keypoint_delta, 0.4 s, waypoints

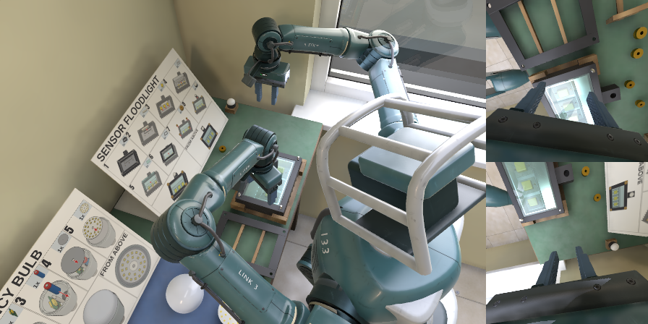R 27 750 739, 0 100 0, -94 0 35, 32. L 2 851 503, 0 100 1, -61 -1 79, 77. Base. Camera 1721, -4 82 57, 100 5 0

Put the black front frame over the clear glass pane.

R500500500 L460522401572501504429500494 B500500500
